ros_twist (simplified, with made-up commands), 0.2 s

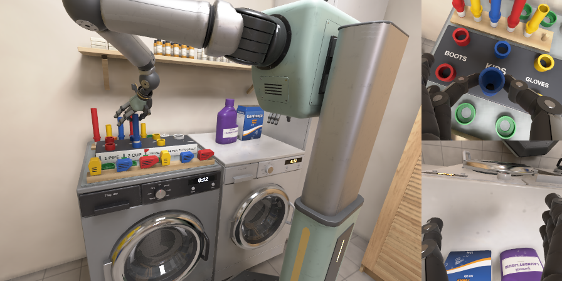R 324 -350 211, 0 -1 -100, 0 100 -1, 126, tips 0 -75 145, 23 74 147, 0 74 147, -23 74 147. L 623 342 208, 64 7 -76, 8 -100 -1, 22, tips 0 20 144, 23 -78 145, 0 -19 146, -23 -78 145. Base. Camera -304 613 409, 75 -58 -30, -59 -80 6

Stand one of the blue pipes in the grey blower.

right_twist: {linear: {x: 0.002, y: -0.001, z: -0.001}, angular: {x: 0.00, y: 0.00, z: 0.00}}
right_gripper: {position: 0.126}
right_thumb: {thumb_x: 0.000, thumb_y: 0.000, thumb_z: 0.000}
right_index: {index_x: 0.000, index_y: 0.000, index_z: 0.000}
right_middle: {middle_x: 0.000, middle_y: 0.000, middle_z: 0.000}
right_ring: {ring_x: 0.000, ring_y: 0.000, ring_z: 0.000}
left_twist: {linear: {x: 0.001, y: 0.001, z: -0.026}, angular: {x: -0.04, y: 0.48, z: -0.01}}
left_gripper: {position: 0.021}
left_thumb: {thumb_x: 0.000, thumb_y: 0.000, thumb_z: 0.000}
left_index: {index_x: 0.000, index_y: 0.000, index_z: 0.000}
left_middle: {middle_x: 0.000, middle_y: -0.010, middle_z: -0.001}
left_ring: {ring_x: 0.000, ring_y: 0.000, ring_z: 0.000}
cmd_vel: {linear: {x: 0.000, y: 0.000}, angular: {z: 0.00}}
